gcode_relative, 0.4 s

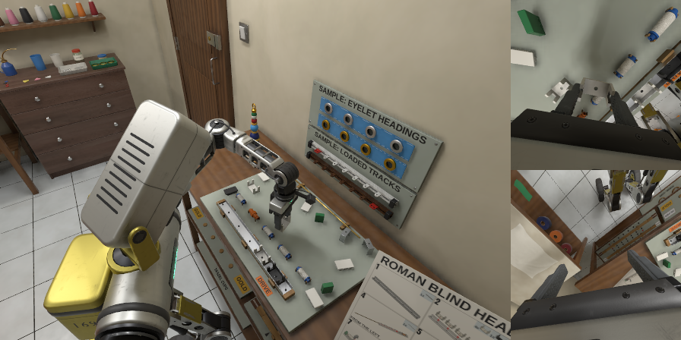R 270 -299 315, 0 0 -100, 0 100 0, 110. L 413 258 107, 1 0 -100, -66 -75 0, 55. Base. Camera 259 -367 862, 8 77 -64, 99 -11 -1

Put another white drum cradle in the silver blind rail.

T2 G91 G1 X-52.8 Y-8.2 Z-0.5 A0.3 B0.3 C29.6 S50.5
